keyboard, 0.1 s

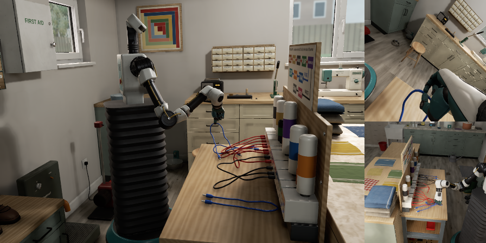R 192 448 1854, 0 100 0, 17 0 98, 0, tips 17 37 106, 19 51 108, 7 45 63, -10 43 56, -22 41 51. Base. Camera 593, -1 22 98, 100 4 0

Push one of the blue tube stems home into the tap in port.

> d3 r20 s5 e1
